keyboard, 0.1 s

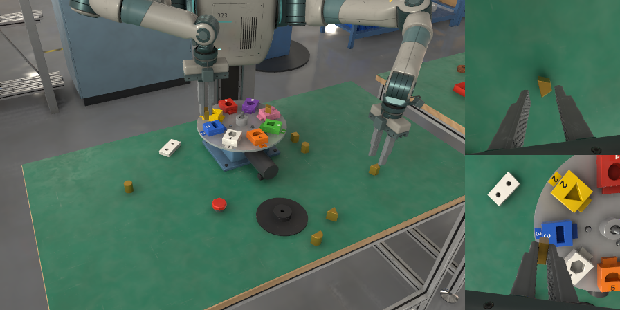R -69 700 1129, -1 100 -1, 98 1 22, 13. L 487 829 1073, -1 100 1, 40 2 -92, 38. Base. Camera 1717, 1 61 79, 100 -2 0

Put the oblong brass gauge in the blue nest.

R> d6 f10 w4 q3 x13
